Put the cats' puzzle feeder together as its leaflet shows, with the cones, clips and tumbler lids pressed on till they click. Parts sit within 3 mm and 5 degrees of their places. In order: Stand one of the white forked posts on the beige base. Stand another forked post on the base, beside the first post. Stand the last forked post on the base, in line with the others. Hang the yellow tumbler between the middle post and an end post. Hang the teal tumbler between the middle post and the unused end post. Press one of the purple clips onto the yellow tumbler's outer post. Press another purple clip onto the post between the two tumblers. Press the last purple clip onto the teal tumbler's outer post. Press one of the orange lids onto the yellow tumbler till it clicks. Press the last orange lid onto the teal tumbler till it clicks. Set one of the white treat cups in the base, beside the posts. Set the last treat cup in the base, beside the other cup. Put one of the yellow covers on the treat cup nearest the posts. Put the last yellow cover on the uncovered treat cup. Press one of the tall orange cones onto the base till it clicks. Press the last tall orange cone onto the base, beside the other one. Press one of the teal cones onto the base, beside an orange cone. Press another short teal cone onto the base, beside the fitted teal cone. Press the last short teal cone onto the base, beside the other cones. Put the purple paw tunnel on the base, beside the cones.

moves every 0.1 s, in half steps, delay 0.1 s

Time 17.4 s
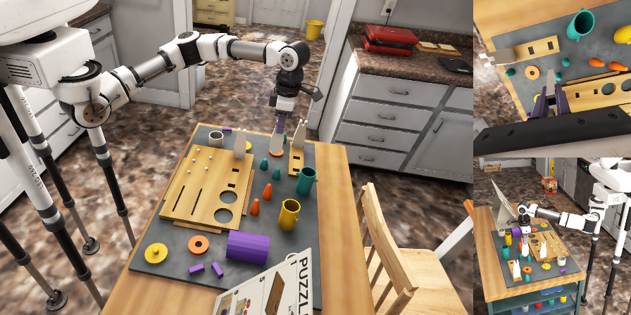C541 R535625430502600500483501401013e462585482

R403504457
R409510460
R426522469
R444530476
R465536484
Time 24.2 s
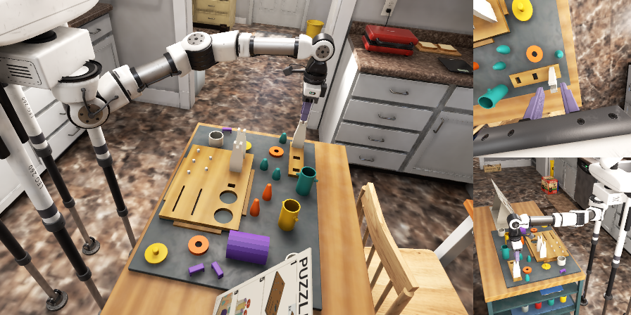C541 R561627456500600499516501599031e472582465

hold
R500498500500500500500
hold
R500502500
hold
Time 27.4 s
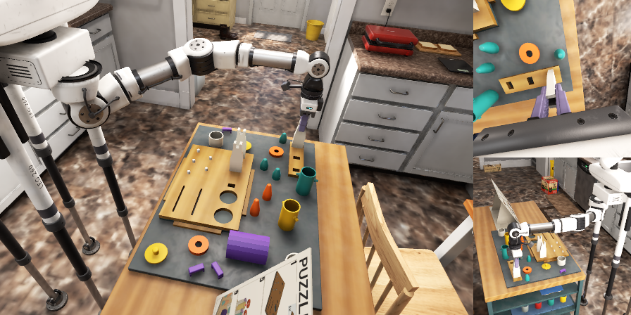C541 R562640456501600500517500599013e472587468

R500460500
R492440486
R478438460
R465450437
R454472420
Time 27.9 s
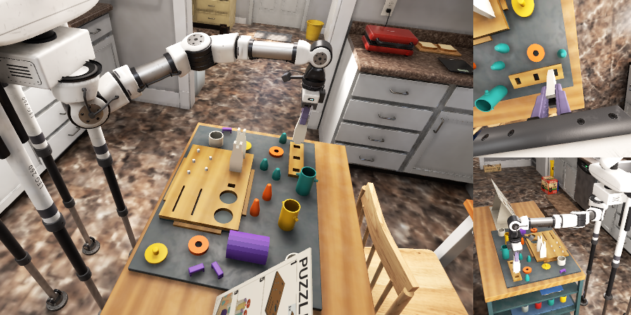C541 R560629453501600500517500599013e470581468

R445488411
R441496407
R435496410e487496518
R431496414e488498517
R425498422e490508521
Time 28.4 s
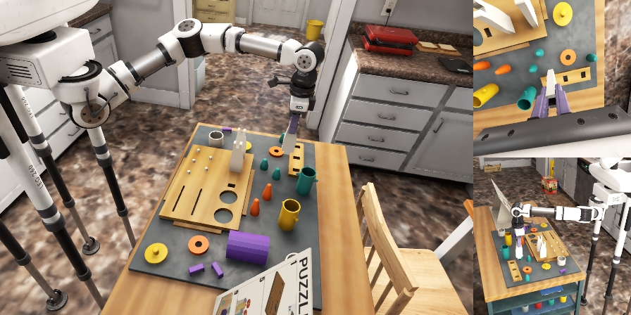C541 R545625429501600500517500599013e465575472

R420496428e488506520
R414496436
R405498441e484502521
R403502448e488514522
R408506453e490512518
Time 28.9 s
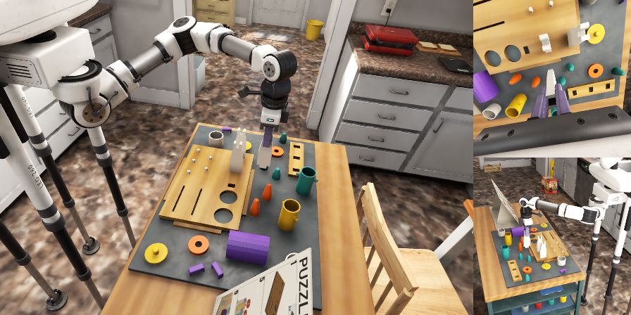C541 R523624411501600500517500599013e461575477

R419516459
R433526467
R454534478
R475538488
R492532494
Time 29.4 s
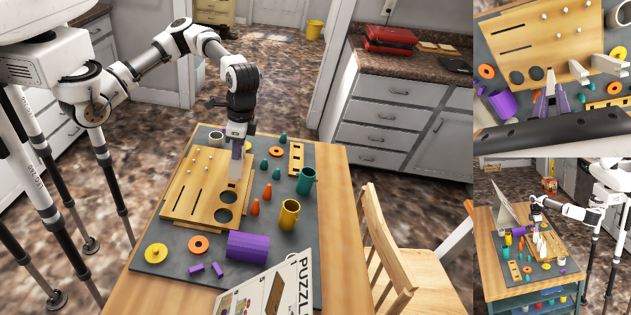C541 R503630401501600500517500599013e459576481

R499516499
hold
R500498500500498500500
hold
R500500500
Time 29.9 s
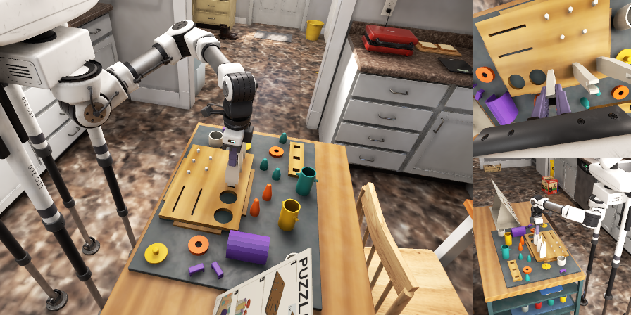C541 R502634400501600499517501599013e459578481

R500502500
R501504501
R501506501
R500510500
R500510500
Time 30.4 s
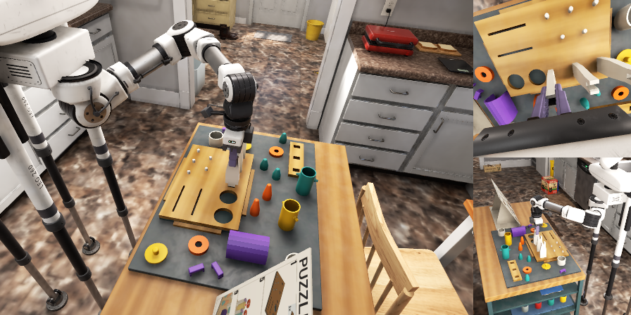C541 R502634401501600499516501599013e459578481

R500510500
R500510500
R500512500
R500510500
hold
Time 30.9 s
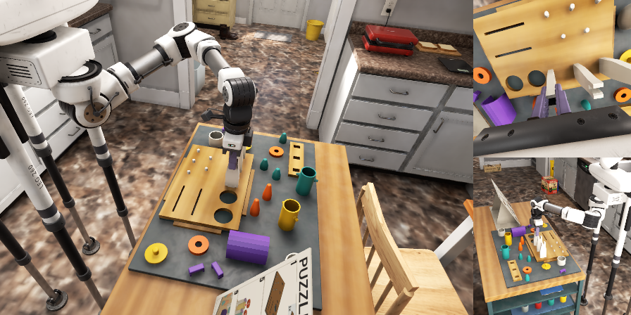C541 R502637401501600499516501599013e460579481

hold
R500502500500502500540
R500502500500502500540
R500502500500500500540
R500502500500500500540
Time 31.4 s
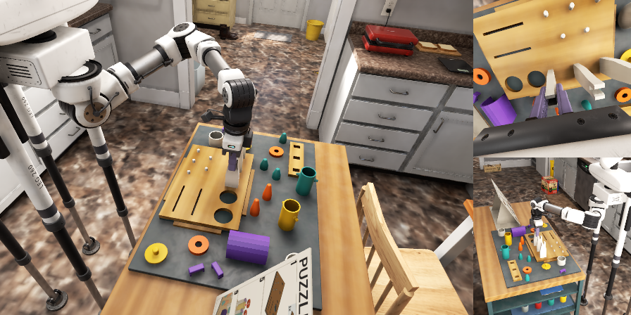C541 R502638401501600499517500599017e460580481

R500500500500500500530
hold
hold
hold
R500494500
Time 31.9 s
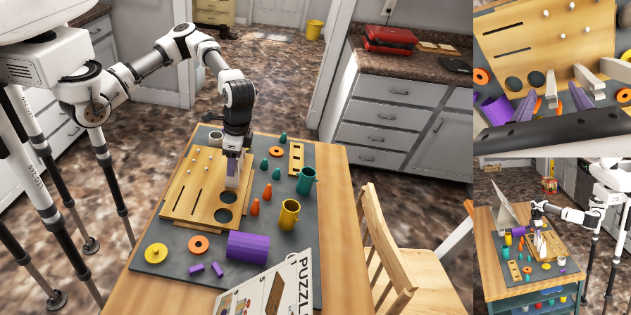C541 R502638401501600499517500599062e460580481

R504468496500502500500
R514444489500508500500
R543452467500522500500
R570478446500536500500
R585500435500546500500
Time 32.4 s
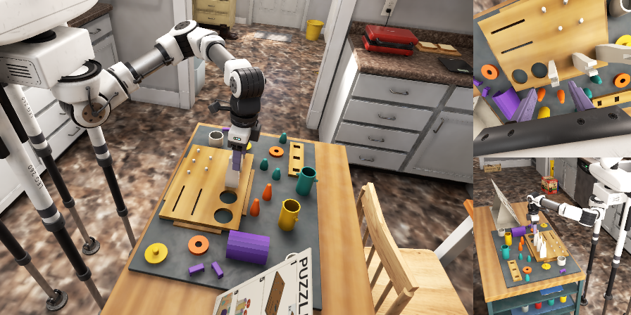C541 R508629396501600499528501596062e462577477

R586508434500550500500
R586508434500552497500
R585510435500550497500
R581514439500546497500
R572520448499540499500
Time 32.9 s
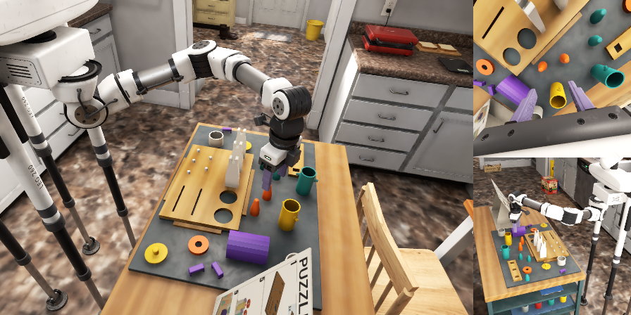C541 R531631378500600499567500574062e477583455

R555532459499530499500
R539542471500522497500
R520532486500512497500
R507512496
hold
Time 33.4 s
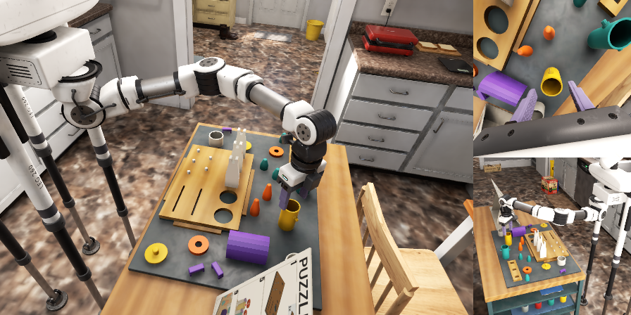C541 R542638370501600499581500558062e483589440

R500500500500500500500
R500500500
R500502500
R499514499
R499528499
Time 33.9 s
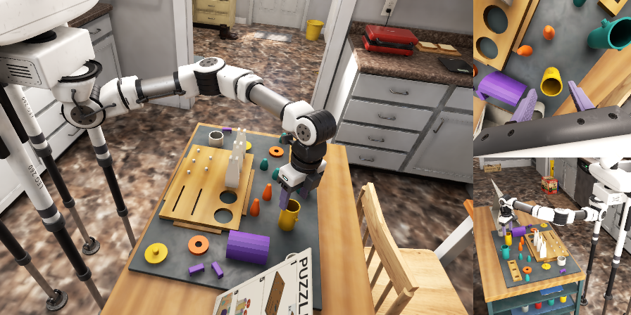C541 R542638370501600499581500558062e483589440

R499530499500498500500
R499524501
R499526501
R500528500
R500520500
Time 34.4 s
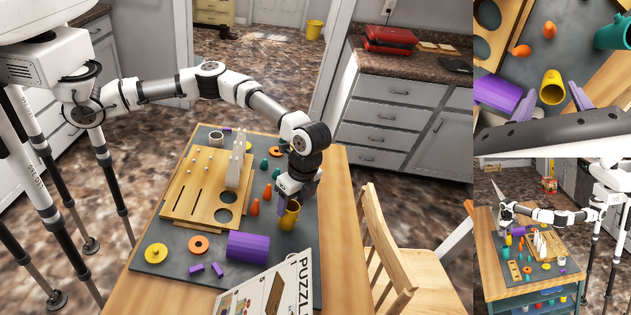C541 R541646370501600499581500559062e484592441

R500506500
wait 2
R500500500500500500460
R500500500500500500460
R500500500500500500460
hold
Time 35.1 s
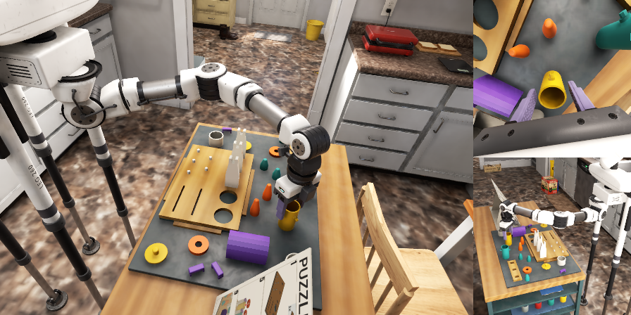C541 R541648370501600499581500559062e484593441

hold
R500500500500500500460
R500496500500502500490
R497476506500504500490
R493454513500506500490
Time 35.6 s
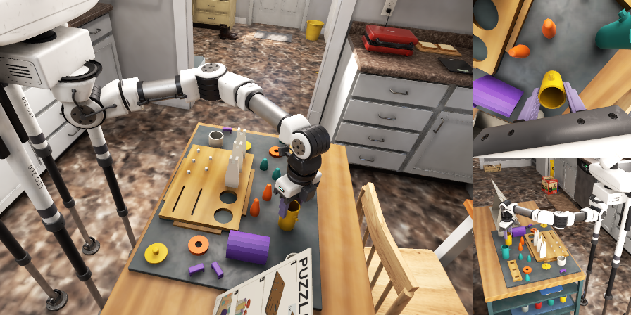C541 R541647370501600499581500558044e484593441

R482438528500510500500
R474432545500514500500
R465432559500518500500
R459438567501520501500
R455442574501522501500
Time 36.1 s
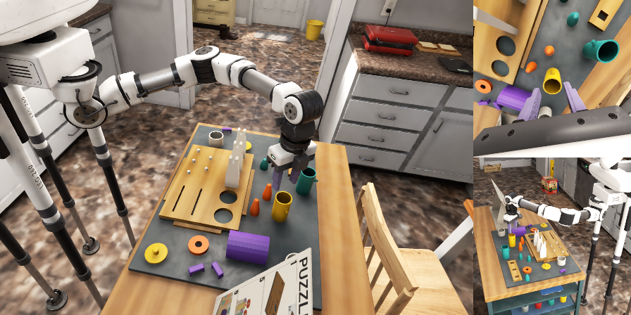C541 R535630381502600499588499548042e479585451

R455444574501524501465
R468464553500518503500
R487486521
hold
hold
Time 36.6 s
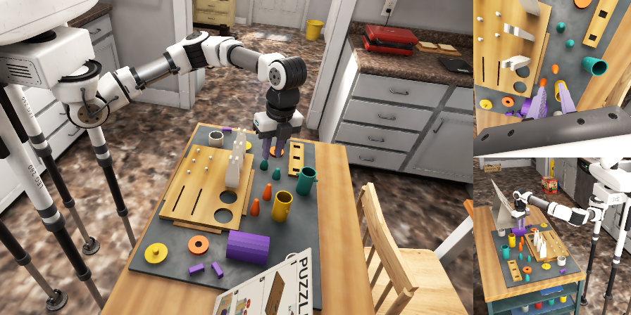C541 R527621394501600499594500535018e472580465

R499500501
hold
R507510490500498500540
R519530471500496500540
R531548454500494500540
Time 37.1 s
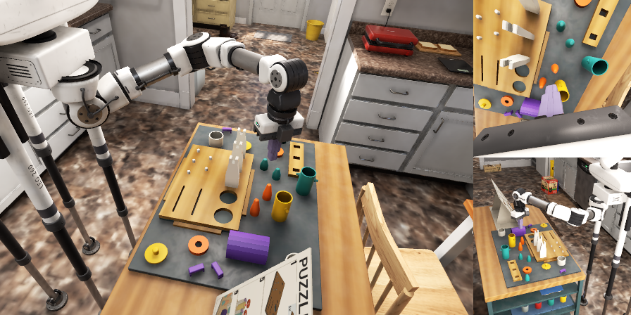C541 R528622392501600499593500536000e472580464

R537560443500490500540
R537562443499490499540
R532554450499492499532
R523538464
R510518482500498500500
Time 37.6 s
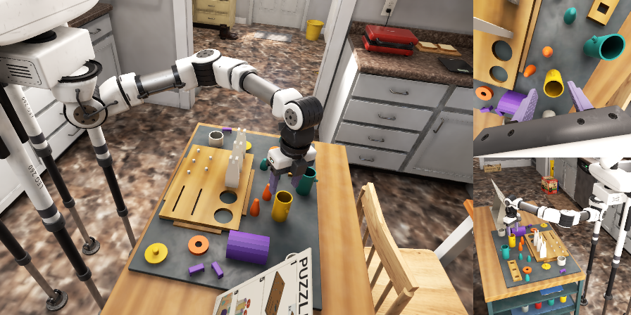C541 R536636379500600499591500542059e480587451

hold
hold
R501516501500498497500
R501530501
R500530503
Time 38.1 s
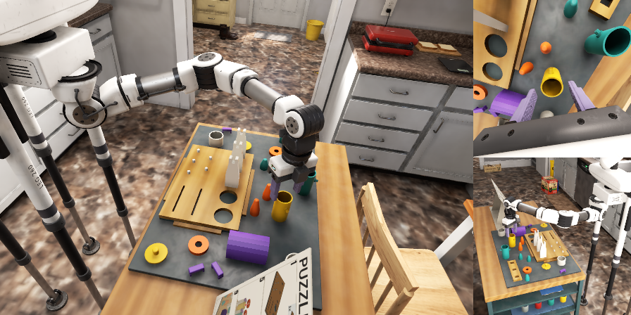C541 R537640377501600499590499544062e481589449

R499524501
R500524500
R500526500
R500520500
hold
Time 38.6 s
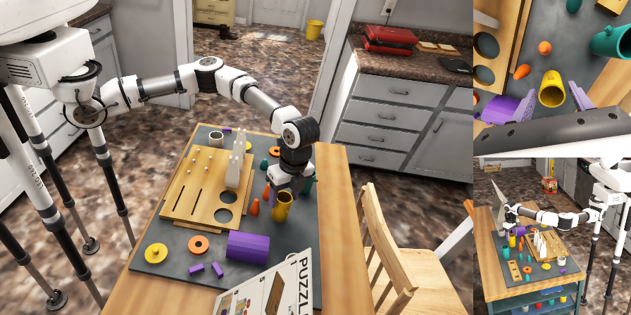C541 R537647377501600499590499544062e481593450

hold
hold
R500498500500498500460
R500500500500498500460
R500500500500500500460
R500500500500500500460
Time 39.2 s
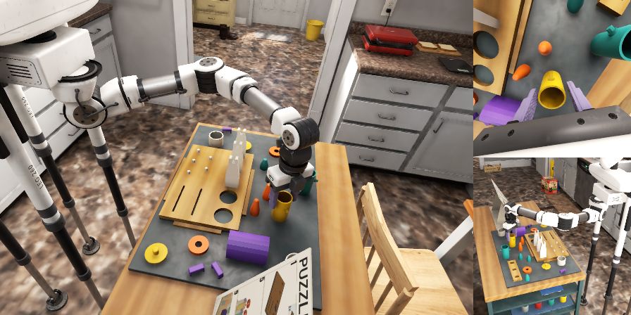C541 R537648377501600499589499545050e481593450

R500500500500500500460
R500500500500500500490
R500486500500502500490
R500460503500504500490
R494434511500506500500
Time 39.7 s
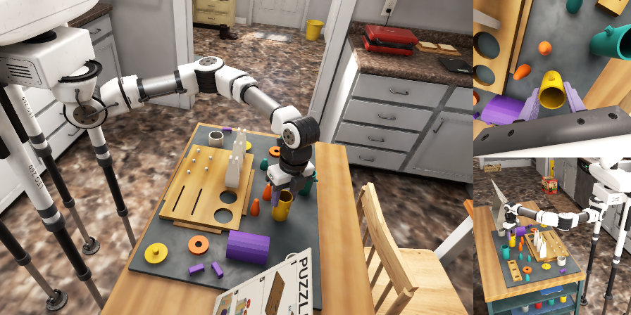C541 R537647377501600499590499544044e481593450

R485418525500510500500
R477412539500514500500
R468416553500516500500
R458426566500518500500
R452434574501520501500
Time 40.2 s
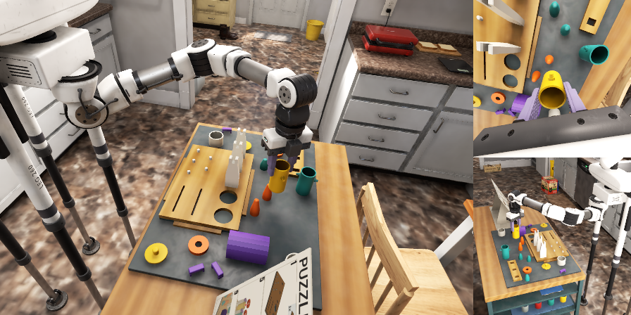C541 R533626385502600499594499535044e476583457

R450440578501520501500
R449446582501520501500
R447448584501520501500
R447450584500520503500
R447460584500520503500
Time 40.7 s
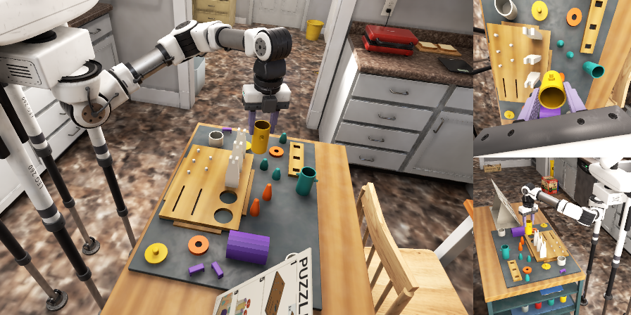C541 R518609409502600499599498515044e463576475

R446478588500518500500
R453516573500514500500e439512561
R469560549500512503500e452514546
R485584522500508503500e474524531
R496582507
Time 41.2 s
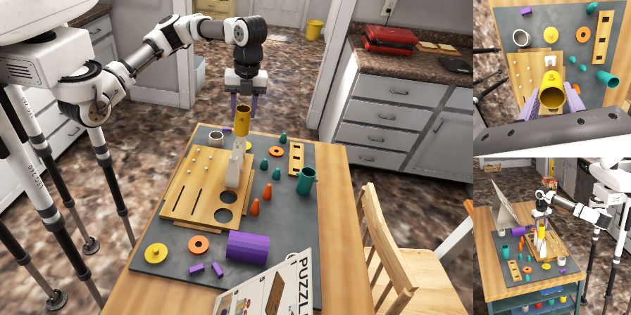C541 R507613426501600499600499501044e448577491

R499566501
R500550500
R500534500
R500516500
hold
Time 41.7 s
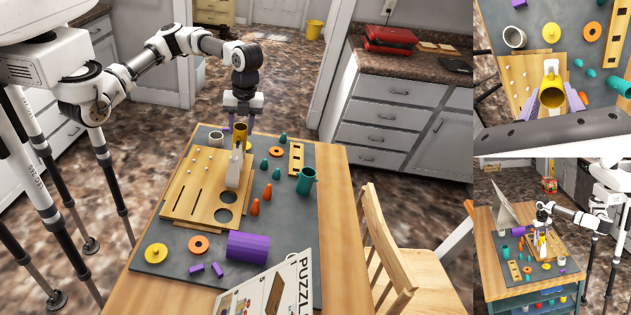C541 R507627427501600499600499500044e447584494

hold
R500500500
R500504500
R500508500500498500500
R500510500
R500510500
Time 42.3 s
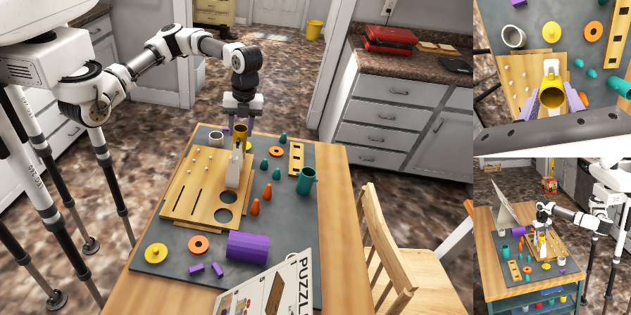C541 R507629427501600499600499501044e447585495

R500510500
R500508500
R500508500
R500510500
R500510500
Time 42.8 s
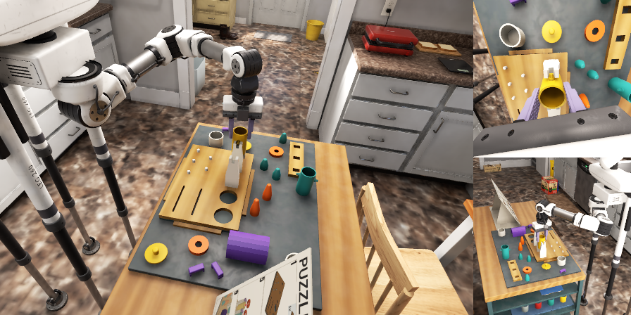C541 R507631427501600499600499501044e447586495

R500510500
R500510500
hold
R500502500
R500500500
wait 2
